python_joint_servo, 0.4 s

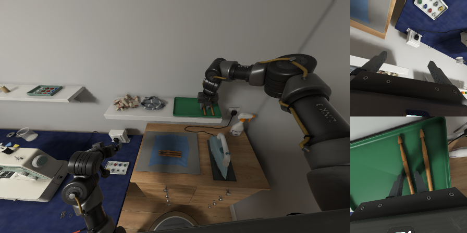R joints 100 21 -114 69 -66 3 -31, 689 -246 1149, 25 -4 -97, -15 -99 0, 30. L joints 1 -8 19 139 -32 -93 21, 467 309 1107, 69 15 -71, -21 98 1, 110. Torso joints 945. Base. Head -5 45. Camera 131 -7 1643, 70 -6 -71, -9 -100 0
right.servo_j([1.741, 0.361, -1.997, 1.207, -1.147, 0.057, -0.545])
right.gripper.move(0.030)
left.servo_j([0.017, -0.148, 0.329, 2.421, -0.553, -1.620, 0.360])
left.gripper.move(0.110)
torso.move(0.945)
base.move(0.000, 0.000, 0.000)
head.move(-0.087, 0.787)

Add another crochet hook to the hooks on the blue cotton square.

right.servo_j([1.740, 0.361, -1.997, 1.204, -1.146, 0.058, -0.547])
right.gripper.move(0.022)
